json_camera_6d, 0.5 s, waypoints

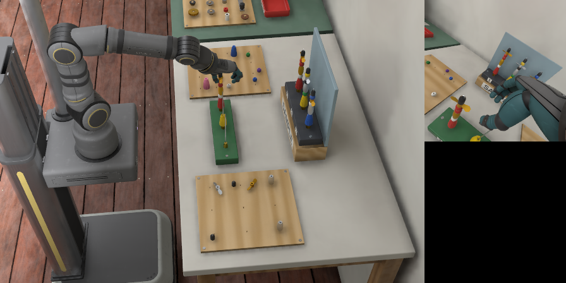R 38 -184 1632, 0 43 90, 99 -12 5, 36, tips 13 15 105, 20 63 105, 5 64 106. Base. Camera 1286, -3 -67 -74
{"arm": {"position": [0.038, -0.184, 1.632], "rotation": [-0.132, -0.896, 0.424, 0.991, -0.120, 0.055], "gripper": 0.036, "thumb": [0.013, 0.015, 0.105], "index": [0.020, 0.063, 0.105], "middle": [0.005, 0.064, 0.106]}, "base": [0.000, 0.000, 0.000]}

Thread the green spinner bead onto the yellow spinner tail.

{"arm": {"position": [0.071, -0.281, 1.719], "rotation": [-0.085, -0.852, 0.516, 0.996, -0.088, 0.018], "gripper": 0.036, "thumb": [0.013, 0.015, 0.105], "index": [0.020, 0.064, 0.105], "middle": [0.005, 0.064, 0.106]}, "base": [0.000, 0.000, 0.000]}
